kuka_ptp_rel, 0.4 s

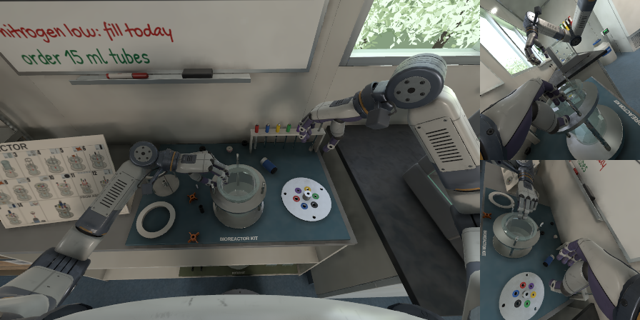R joints 48 50 -25 120 79 -91 0, 478 -203 1094, 0 -1 -100, 63 78 0, 45, tips 15 17 124, 21 77 125, 4 77 125, -12 77 122, -27 79 109. L joints 21 33 -24 106 100 -70 -59, 447 66 953, -1 -55 -83, -2 83 -55, 30, tips 16 -25 124, 24 -70 125, 6 -69 125, -10 -40 63, -22 -40 56. Torso joints 732. Base. Head 0 50. Camera 127 0 1439, 64 0 -77, 0 -100 0

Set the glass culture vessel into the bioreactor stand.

R: GRIP(44.7)
L: PTP_REL {A1 0.01, A2 0.14, A3 0.12, A4 0.13, A5 0.12, A6 -0.08, A7 0.11}
L: GRIP(34.0)
L: SET_thumb({thumb_x -1.8, thumb_y 2.3, thumb_z 1.5})
L: SET_ring({ring_x 0.1, ring_y -0.2, ring_z 1.6})
L: SET_little({little_x 0.7, little_y 2.0, little_z 3.4})
